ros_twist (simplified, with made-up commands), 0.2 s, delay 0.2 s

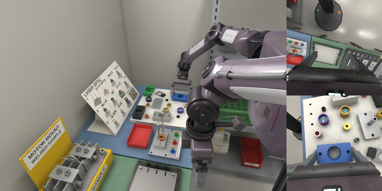R 345 -602 19, 13 49 -86, 96 -27 0, 104. L 323 130 303, 0 0 -100, 0 100 0, 110. Base. Camera 387 491 782, 15 -82 -56, -99 -12 -9

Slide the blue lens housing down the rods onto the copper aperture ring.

right_twist: {linear: {x: 0.002, y: -0.002, z: 0.066}, angular: {x: 0.00, y: 0.00, z: 0.00}}
right_gripper: {position: 0.094}
left_twist: {linear: {x: 0.000, y: 0.000, z: 0.000}, angular: {x: 0.00, y: 0.00, z: 0.00}}
left_gripper: {position: 0.110}
cmd_vel: {linear: {x: 0.000, y: 0.000}, angular: {z: 0.00}}
